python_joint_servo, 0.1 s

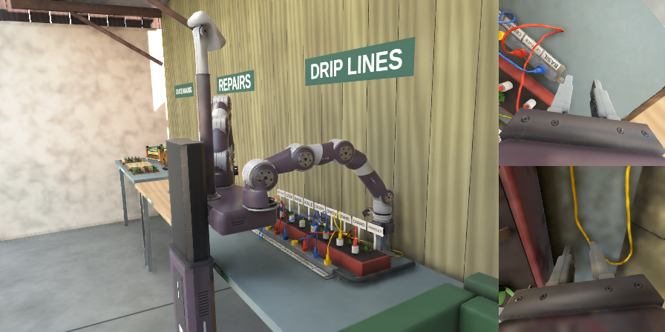R joints 9 71 4 66 0 39 71, 563 -269 31, -1 0 -100, 98 18 -1, 29. L joints 59 18 25 107 0 41 -29, 217 446 188, -11 -18 -98, -50 86 -10, 32. Torso joints 781. Base. Camera -540 -1300 636, 44 88 -17, 89 -46 -4
right.servo_j([0.159, 1.243, 0.062, 1.157, -0.006, 0.688, 1.237])
right.gripper.move(0.029)
left.servo_j([1.030, 0.319, 0.443, 1.869, 0.004, 0.721, -0.511])
left.gripper.move(0.032)
torso.move(0.781)
base.move(0.000, 0.000, 0.000)

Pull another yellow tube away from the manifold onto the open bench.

right.servo_j([0.154, 1.273, 0.054, 1.123, -0.006, 0.699, 1.242])
